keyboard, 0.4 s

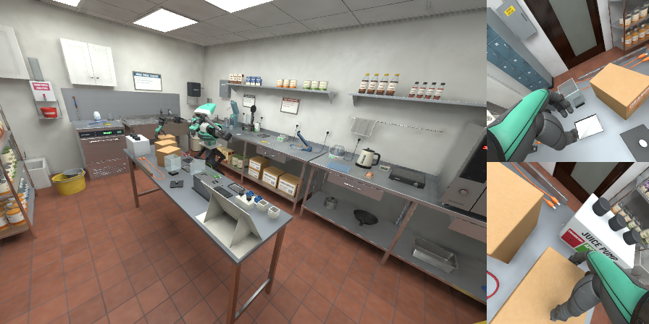R -963 646 2155, 22 95 23, -65 31 -70, 94, tips 15 -6 124, 24 103 124, 7 103 125, -10 40 66, -21 39 60. L -472 486 1726, -11 99 8, 57 0 82, 31, tips 15 -24 124, 24 -69 126, 6 -69 125, -10 -40 66, -22 -39 60. Base. Camera 1679, 4 38 92, 100 -9 0

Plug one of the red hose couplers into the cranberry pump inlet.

R> d6 w7 x13 index 0 -3 1 middle 0 -4 0
